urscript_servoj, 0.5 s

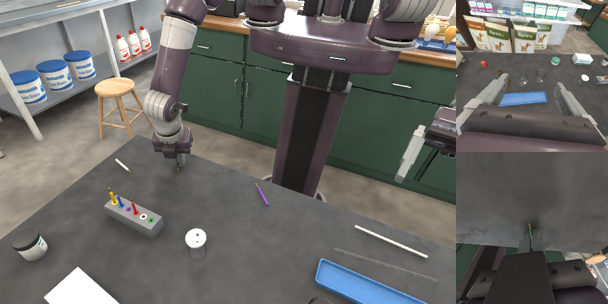R joints 5 74 4 71 -9 44 -21, 490 -254 17, -24 -9 -97, 38 -92 -1, 8. L joints 25 10 60 84 -51 -41 -159, 560 293 249, 85 -17 -50, -22 -98 -4, 94. Torso joints 835. Camera 941 133 542, -68 -34 -65, -46 89 1
servoj([0.0950, 1.2941, 0.0780, 1.2342, -0.1589, 0.7744, -0.3596]) # right
rq_move(234) # right
servoj([0.4337, 0.1692, 1.0480, 1.4632, -0.8968, -0.7161, -2.7734]) # left
rq_move(0) # left
set_torso([0.835])

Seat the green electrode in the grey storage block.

servoj([0.0671, 1.2573, 0.1073, 1.2856, -0.2616, 0.6954, -0.5630]) # right
rq_move(231) # right
